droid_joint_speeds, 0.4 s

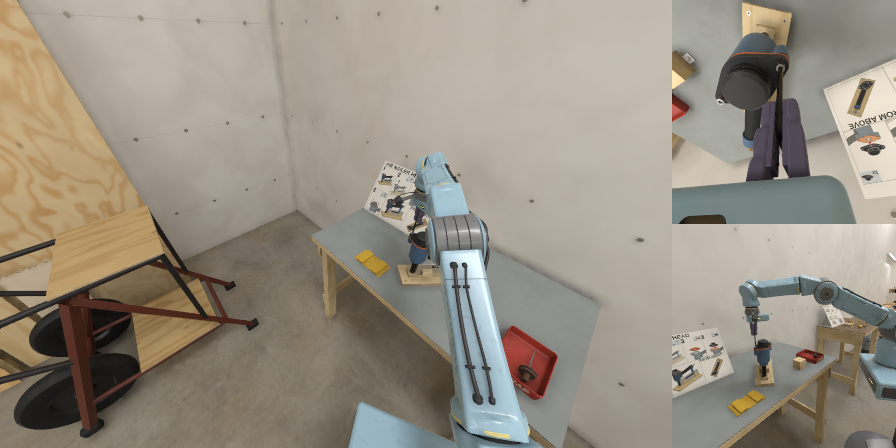R joints -19 59 -18 39 -16 102 22, 731 157 1087, -1 0 -100, 72 69 0, 4. Torso joints 583. Camera 20 214 1582, 73 27 -63, 34 -94 0

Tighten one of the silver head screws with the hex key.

[-0.09, 0.03, -0.33, 0.02, 0.26, 0.05, 0.67, 1.00, 0.002]
